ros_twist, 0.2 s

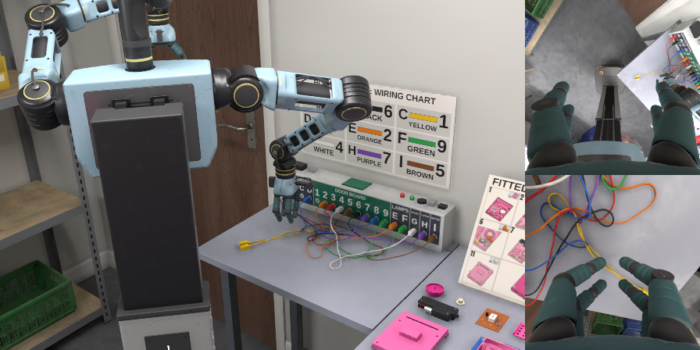R 280 -355 88, 0 0 -100, -88 48 0, 17, tips 18 -16 131, 19 17 131, -19 17 131, -19 -17 131. L 411 -31 530, 0 0 -100, 0 -100 0, 112, tips 19 66 131, 19 -66 131, -19 -66 131, -19 66 131. Base. Camera -1314 -152 936, 91 -8 -40, -11 -99 -5

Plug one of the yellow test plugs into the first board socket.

right_twist: {linear: {x: -0.023, y: 0.138, z: 0.000}, angular: {x: 0.00, y: 0.00, z: 1.43}}
right_gripper: {position: 0.017}
right_thumb: {thumb_x: 0.000, thumb_y: 0.000, thumb_z: 0.000}
right_index: {index_x: 0.000, index_y: 0.000, index_z: 0.000}
right_middle: {middle_x: 0.000, middle_y: 0.000, middle_z: 0.000}
right_ring: {ring_x: 0.000, ring_y: 0.000, ring_z: 0.000}
left_twist: {linear: {x: 0.000, y: 0.000, z: 0.000}, angular: {x: 0.00, y: 0.00, z: 0.00}}
left_gripper: {position: 0.112}
left_thumb: {thumb_x: 0.000, thumb_y: 0.000, thumb_z: 0.000}
left_index: {index_x: 0.000, index_y: 0.000, index_z: 0.000}
left_middle: {middle_x: 0.000, middle_y: 0.000, middle_z: 0.000}
left_ring: {ring_x: 0.000, ring_y: 0.000, ring_z: 0.000}
cmd_vel: {linear: {x: 0.000, y: 0.000}, angular: {z: 0.00}}
